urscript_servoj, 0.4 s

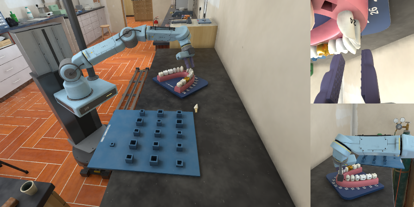R joints -62 68 -54 41 -11 81 40, 643 449 94, 55 -33 -77, 44 90 -7, 24. Torso joints 452. Camera 1017 -368 491, -51 61 -61, 79 61 -6
servoj([-1.0775, 1.1884, -0.9376, 0.7078, -0.2003, 1.4113, 0.7048])
rq_move(170)
set_torso([0.452])

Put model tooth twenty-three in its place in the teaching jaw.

servoj([-0.9930, 1.1296, -0.8323, 0.7427, -0.3126, 1.4041, 0.1576])
rq_move(148)
